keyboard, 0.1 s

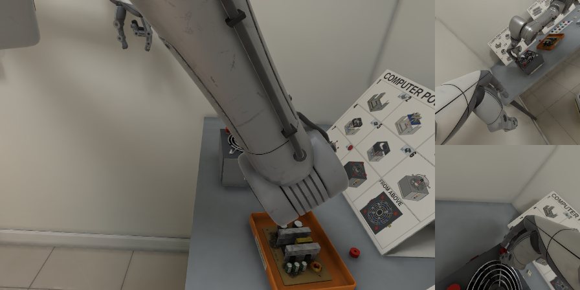R 158 323 675, 5 100 1, 86 -5 51, 13, tips 16 36 134, 26 65 135, 7 63 135, -11 47 60. L -226 166 831, 0 100 0, -100 0 9, 31, tips 13 -18 134, 16 -84 136, 7 -47 80, -11 -43 71. Base. Camera 438, 3 50 86, 100 -7 0

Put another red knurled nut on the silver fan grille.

R> q12 z5 thumb -1 -2 0 index 0 2 0 middle 0 3 0 ring 0 -1 1 L> x1
